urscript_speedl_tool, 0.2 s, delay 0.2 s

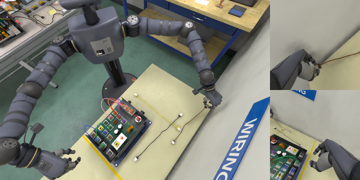R -292 555 -23, 18 96 21, 75 0 -66, 11, tips 15 28 124, 15 65 126, 7 44 74, -10 41 66, -21 39 60. L 401 792 254, 4 100 -8, -63 9 77, 4, tips 15 -33 123, 16 -59 124, 7 -45 63, -10 -42 56, -22 -42 51. Base. Camera 862, -7 90 43, 100 8 0

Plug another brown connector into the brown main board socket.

speedl(in_tool([0.000, 0.000, 0.000, 0.00, 0.00, 0.00]), a=5) # right
rq_move(225) # right
set_thumb([0.000, 0.000, 0.000]) # right
set_index([0.000, 0.000, 0.000]) # right
set_middle([0.000, 0.000, 0.000]) # right
set_ring([0.000, 0.000, 0.000]) # right
set_little([0.000, 0.000, 0.000]) # right
speedl(in_tool([0.159, -0.066, -0.158, 0.15, 0.10, 0.37]), a=5) # left
rq_move(255) # left
set_thumb([0.000, 0.000, 0.000]) # left
set_index([0.000, 0.000, 0.000]) # left
set_middle([0.000, 0.000, 0.000]) # left
set_ring([0.000, 0.000, 0.000]) # left
set_little([0.000, 0.000, 0.000]) # left
set_base([0.000, 0.000, 0.00])
